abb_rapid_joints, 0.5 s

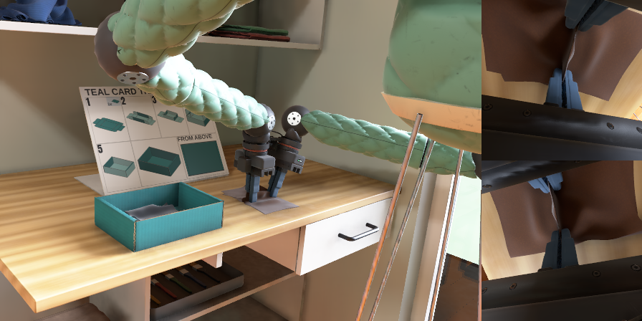R joints 4 35 -14 102 53 -87 -62, 641 -347 816, 6 33 -94, 99 -16 0, 3. L joints 65 -1 -104 75 68 -71 -16, 654 -272 814, 0 0 -100, -99 16 0, 3. Torso joints 885. Base. Camera -83 670 1221, 62 -74 -25, -75 -65 7
T_ROB_R: MoveAbsJ [4.4,35.3,-13.6,102.2,52.7,-86.7,-62.4], vmax, fine, tool0;
T_ROB_R: g_MoveTo 2.7;
T_ROB_L: MoveAbsJ [65.0,-1.3,-104.1,75.0,67.7,-71.5,-15.9], vmax, fine, tool0;
T_ROB_L: g_MoveTo 2.9;
Set_torso [884.8];
Set_base [0.0,0.0,0.0];

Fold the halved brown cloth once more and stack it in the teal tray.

T_ROB_R: MoveAbsJ [4.5,35.4,-13.6,102.4,52.7,-86.9,-62.3], vmax, fine, tool0;
T_ROB_R: g_MoveTo 0.0;
T_ROB_L: MoveAbsJ [65.5,-1.4,-104.7,75.0,68.3,-71.2,-15.7], vmax, fine, tool0;
T_ROB_L: g_MoveTo 1.4;
